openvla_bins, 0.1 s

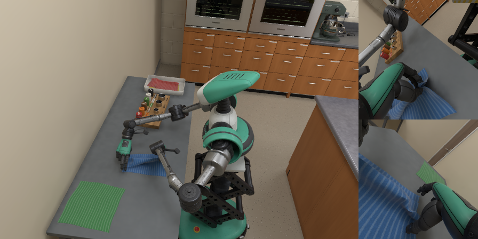R -305 247 1535, -13 86 49, -8 48 -87, 90, tips 14 -6 124, 24 100 125, 6 99 125, -10 40 66, -21 39 60. L -106 226 1524, -11 78 62, -9 61 -78, 0, tips 14 -42 122, 24 -55 125, 6 -55 124, -10 -43 56, -22 -42 51. Base. Camera 1190, 7 -78 -62

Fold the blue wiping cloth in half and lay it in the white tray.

128 127 130 126 128 128 238 128 128 128 128 128 128 128 128 128 128 128 128 128 128 128 129 128 129 128 128 128 0 128 128 128 128 128 128 128 128 128 128 128 128 128 128 128 128 128 128
